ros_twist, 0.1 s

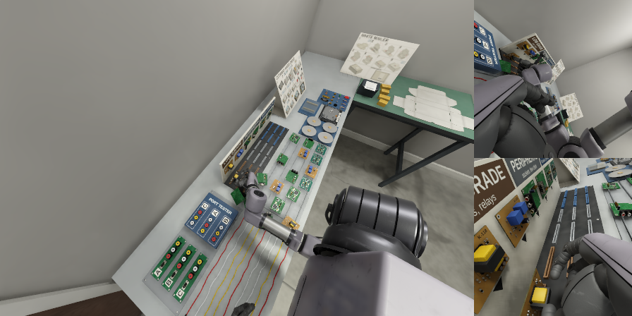R 389 -371 44, 75 2 -66, -9 -99 -13, 18, tips 15 23 108, 23 69 110, 5 44 73, -11 40 65, -27 38 58. L 66 54 235, -60 -77 22, -75 64 19, 96, tips 15 12 123, 26 -105 124, 5 -106 125, -16 -106 122, -40 -102 103. Base. Head -57 57. Camera 198 -58 805, 29 -45 -84, -84 -54 0

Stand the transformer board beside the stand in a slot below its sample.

right_twist: {linear: {x: -0.068, y: 0.012, z: 0.052}, angular: {x: -0.16, y: 0.34, z: 1.03}}
right_gripper: {position: 0.018}
right_thumb: {thumb_x: 0.000, thumb_y: 0.000, thumb_z: 0.000}
right_index: {index_x: 0.000, index_y: 0.000, index_z: 0.000}
right_middle: {middle_x: 0.000, middle_y: -0.001, middle_z: 0.014}
right_ring: {ring_x: 0.000, ring_y: 0.000, ring_z: 0.000}
right_little: {little_x: 0.000, little_y: 0.000, little_z: 0.000}
left_twist: {linear: {x: 0.000, y: 0.000, z: 0.000}, angular: {x: 0.00, y: 0.00, z: 0.00}}
left_gripper: {position: 0.096}
left_thumb: {thumb_x: 0.000, thumb_y: 0.000, thumb_z: 0.000}
left_index: {index_x: 0.000, index_y: 0.000, index_z: 0.000}
left_middle: {middle_x: 0.000, middle_y: 0.000, middle_z: 0.000}
left_ring: {ring_x: 0.000, ring_y: 0.000, ring_z: 0.000}
left_little: {little_x: 0.000, little_y: 0.000, little_z: 0.000}
cmd_vel: {linear: {x: 0.000, y: 0.000}, angular: {z: 0.00}}
head: {pan: 0.00, tilt: 0.00}
